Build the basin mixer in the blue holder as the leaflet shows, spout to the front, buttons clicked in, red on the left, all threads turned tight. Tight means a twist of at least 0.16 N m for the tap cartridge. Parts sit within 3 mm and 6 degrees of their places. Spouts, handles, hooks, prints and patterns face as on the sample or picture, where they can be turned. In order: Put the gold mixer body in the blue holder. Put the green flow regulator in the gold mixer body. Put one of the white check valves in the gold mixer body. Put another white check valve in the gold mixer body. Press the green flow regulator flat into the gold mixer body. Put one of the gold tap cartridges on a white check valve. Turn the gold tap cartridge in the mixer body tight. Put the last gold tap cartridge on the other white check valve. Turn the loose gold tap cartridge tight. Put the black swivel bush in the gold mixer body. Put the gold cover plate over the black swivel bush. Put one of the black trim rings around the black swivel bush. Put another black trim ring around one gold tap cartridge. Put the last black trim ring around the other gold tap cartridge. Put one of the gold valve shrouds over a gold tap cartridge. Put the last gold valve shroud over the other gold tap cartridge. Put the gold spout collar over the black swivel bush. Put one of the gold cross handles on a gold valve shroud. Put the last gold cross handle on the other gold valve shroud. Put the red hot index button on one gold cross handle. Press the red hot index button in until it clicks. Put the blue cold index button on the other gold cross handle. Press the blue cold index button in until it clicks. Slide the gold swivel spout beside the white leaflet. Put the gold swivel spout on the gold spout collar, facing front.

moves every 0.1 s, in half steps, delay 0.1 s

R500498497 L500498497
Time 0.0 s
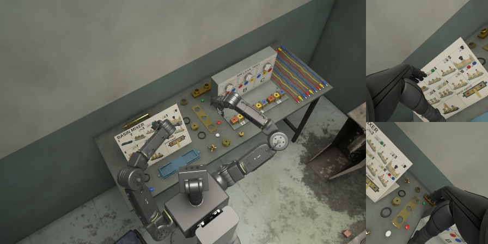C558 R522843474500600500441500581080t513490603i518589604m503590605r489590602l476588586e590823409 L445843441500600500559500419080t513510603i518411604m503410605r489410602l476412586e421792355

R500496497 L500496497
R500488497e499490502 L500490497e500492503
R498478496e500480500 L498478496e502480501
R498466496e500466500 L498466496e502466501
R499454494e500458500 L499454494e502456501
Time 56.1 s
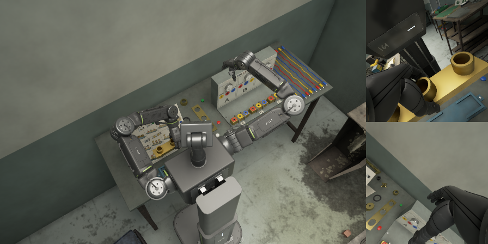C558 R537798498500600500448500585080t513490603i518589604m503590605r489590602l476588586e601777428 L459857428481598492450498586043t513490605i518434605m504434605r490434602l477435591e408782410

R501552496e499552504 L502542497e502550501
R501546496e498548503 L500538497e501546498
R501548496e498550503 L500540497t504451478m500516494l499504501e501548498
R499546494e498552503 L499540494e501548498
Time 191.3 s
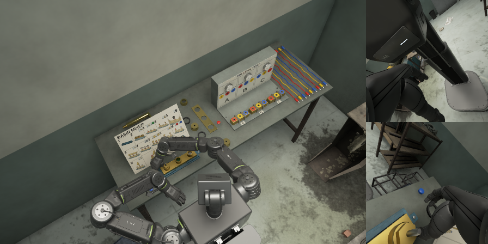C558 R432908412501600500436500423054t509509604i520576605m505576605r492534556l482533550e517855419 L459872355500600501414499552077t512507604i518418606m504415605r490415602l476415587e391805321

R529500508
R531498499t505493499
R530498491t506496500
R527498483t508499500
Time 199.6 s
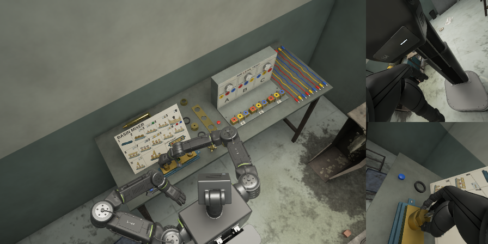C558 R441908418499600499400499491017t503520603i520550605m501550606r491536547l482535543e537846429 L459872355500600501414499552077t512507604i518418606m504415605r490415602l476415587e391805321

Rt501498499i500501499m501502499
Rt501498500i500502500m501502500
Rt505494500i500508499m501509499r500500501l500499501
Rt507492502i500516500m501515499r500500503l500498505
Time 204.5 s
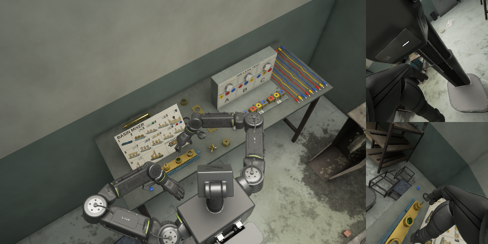C558 R473867429501600500416501446070t512498605i520580605m505580605r492534556l482533549e564817431 L460848355500600501414499552077t512507604i518418606m504415605r490415602l476415587e391783320

R500452497e497450500 L500452497e500450503
R500458497e497452500 L500460497e501452506
R502472497e497468500 L502474497e501466506
hold
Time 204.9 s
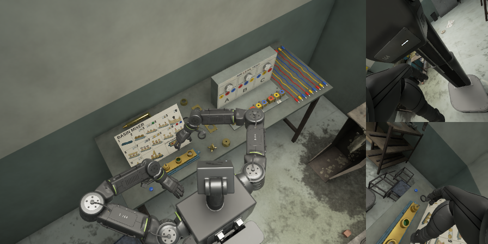C558 R473860429501600500416501446070t512498605i520580605m505580605r492534556l482533549e564808431 L459840355500600501414499552077t512507604i518418606m504415605r490415602l476415587e391774321

hold
hold
hold
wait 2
B503498497
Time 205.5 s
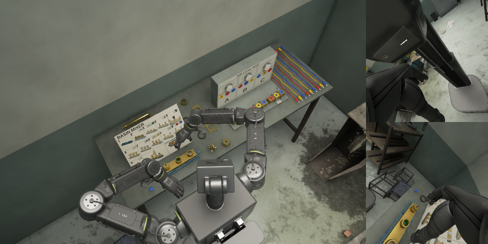C558 R474859429501600500416501446070t512498605i520580605m505580605r492534556l482533549e564806430 L460840355500600501414499552077t512507604i518418606m504415605r490415602l476415587e391772321

B508494493
B514489488
B519484484
B524480479
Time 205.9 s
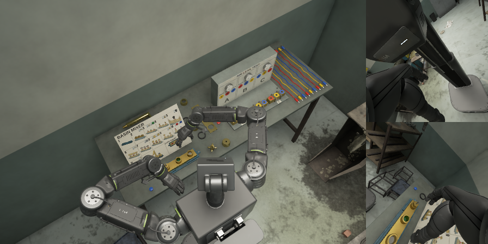C558 R476858432501600501415501447070t512498605i520580605m505580605r492534556l482533549e566806433 L460840359500600501415499553077t512507604i518418606m504415605r490415602l476415587e392772327

B529476475
B533472470
B538468467
B541465463
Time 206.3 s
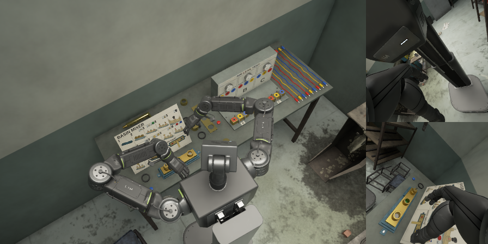C558 R488859453501600500411501454070t512498605i520580605m505580605r492534556l482533549e577806444 L467840381500600501420499560077t512507604i518418606m504415605r490415602l476415587e396772350

B545462460
B548459457
B551456454
B553454452
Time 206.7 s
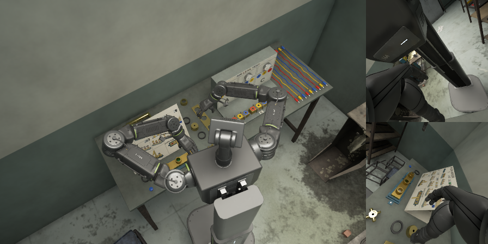C558 R506859476501600500407501463070t512498605i520580605m505580605r492534556l482533549e595806460 L478840407500600501426499568077t512507604i518418606m504415605r490415602l476415587e405772387

B554452451
B556451450
B556451449
B557451449
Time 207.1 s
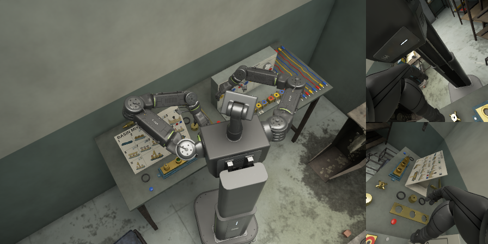C558 R539859509501600500402501479070t512498605i520580605m505580605r492534556l482533549e621806476 L500840445500600501438499579077t512507604i518418606m504415605r490415602l476415587e422772431

B556451449
B556451450
B554453451
B553454452
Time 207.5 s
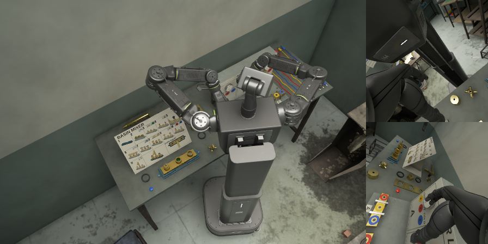C558 R573859534501600500400501493070t512498605i520580605m505580605r492534556l482533549e650806490 L525840476500600501450499587077t512507604i518418606m504415605r490415602l476415587e446772474

B550456454
R498498496 B548459457
B545462460
B542465463
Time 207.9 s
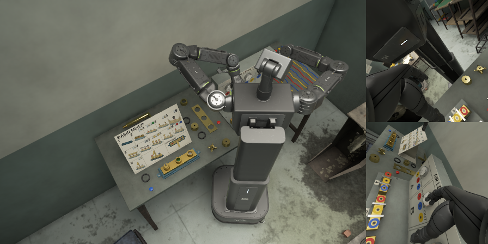C558 R607859551500600500400500506070t512498605i520580605m505580605r492534556l482533549e677806498 L552840500500600501462499593077t512507604i518418606m504415605r490415602l476415587e473772510

B538468467
B533472470
B528476474
B524480479
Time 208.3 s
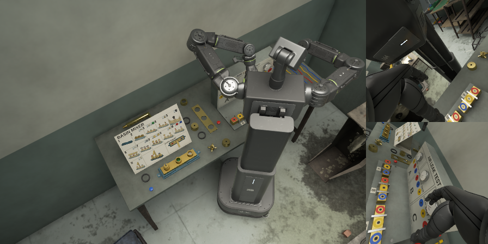C558 R629859560500600500401500515070t512498605i520580605m505580605r492534556l482533549e698806502 L571840515500600501470499595077t512507604i518418606m504415605r490415602l476415587e496772534

B519485484
B514489488
B508494493
hold
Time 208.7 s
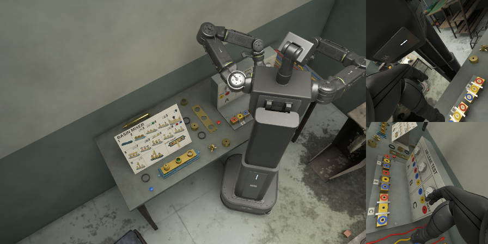C558 R644859565500600500402500520070t512498605i520580605m505580605r492534556l482533549e709806503 L582840522500600501475499597077t512507604i518418606m504415605r490415602l476415587e509772545

hold
hold
hold
hold
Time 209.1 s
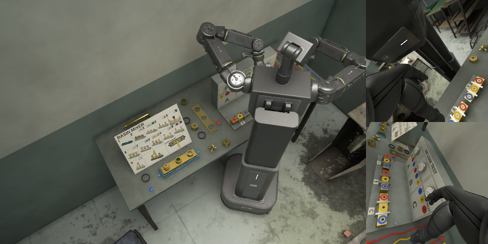C558 R644859565501600500402501520070t512498605i520580605m505580605r492534556l482533549e710806503 L583840522501600501475499597077t512507604i518418606m504415605r490415602l476415587e510772546

hold
hold
hold
hold
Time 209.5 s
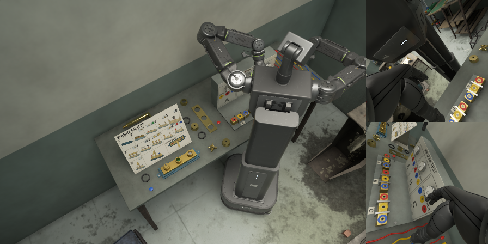C558 R644859565500600500402500520070t512498605i520580605m505580605r492534556l482533549e710806503 L583840523500600501475499597077t512507604i518418606m504415605r490415602l476415587e510772546

hold
Li500496499r500503500
Lt500502500i501494498m500499500r500519498l501510504
Lt500503499i502493498m501497500r501546481l504534502
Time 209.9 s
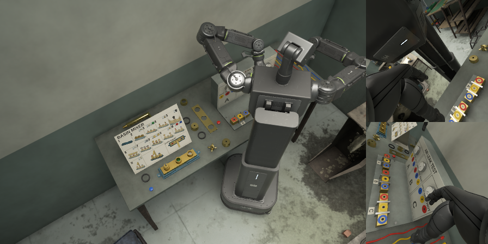C558 R644859565501600500402501520070t512498605i520580605m505580605r492534556l482533549e710806503 L583840522501600501475499597078t512507604i518418606m504415605r490415602l476415587e510772546

Lt500503499m502496500r502547460l506550483
Lr501530457l504541462
Ll502519463
Lm500499500r500501492l500502480
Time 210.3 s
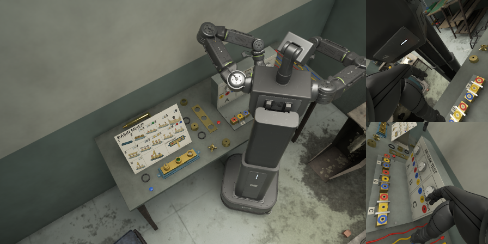C558 R644859565500600500402501520070t512498605i520580605m505580605r492534556l482533549e710806503 L583840522500600501475499597080t512510603i520411604m505411605r491467562l482468564e510772546

Lr500500498l500498494
Lr500500498l500499497
hold
Lt500491501i500504501m500504500l501500498
Lt500486501i500509501m500509500
Lt500484501i500513501m500512500
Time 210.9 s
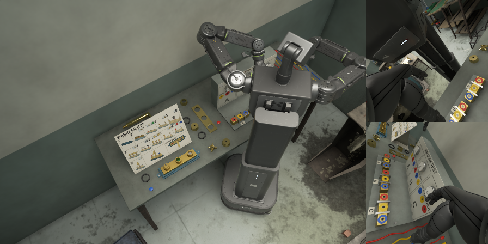C558 R644859565500600500402501520070t512498605i520580605m505580605r492534556l482533549e710806503 L583840522500600501475499597080t512508603i520412605m505411605r491467556l482467551e510772546

Lt500487500i500512500m500512500
Lt500487500i500510500m500512500
Lt500493500i500510500m500512500
Lt500495500i501500500m500502500
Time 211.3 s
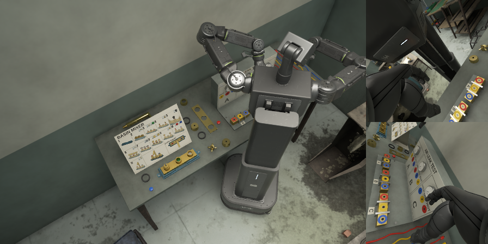C558 R644859565500600500402501520070t512498605i520580605m505580605r492534556l482533549e710806503 L583840522500600501475499597051t512491604i519427606m505426605r491467555l482467550e510772546

Lt501483497i500506499m500506499r500499499l500500499
Lt500498500i500503500m500503500r500499500
Li500505500m500505500
Lt500507501r500500501
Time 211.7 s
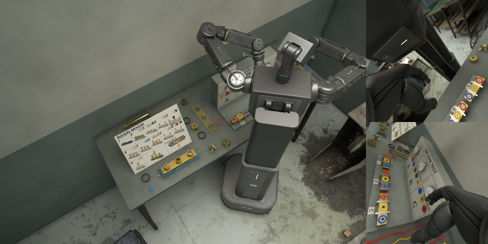C558 R644859565500600500402501520070t512498605i520580605m505580605r492534556l482533549e710806503 L583840522500600501475499597032t513478603i520434605m505433605r491466555l482467550e510772546

Li500502500m500502500
hold
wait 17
L493488509
L487478523500496500500
